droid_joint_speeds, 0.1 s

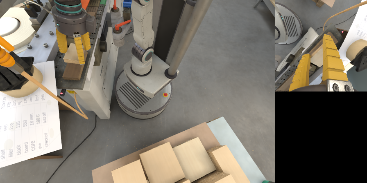R joints 0 1 71 93 -106, 401 0 682, 26 0 -97, 93 28 25, 68. Torso joints 157. Camera 469 378 1039, -32 -31 -90, -74 68 3

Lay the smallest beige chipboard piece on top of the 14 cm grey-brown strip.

[0.06, 0.24, 0.03, 0.10, -0.04, 0.52, 0.000]
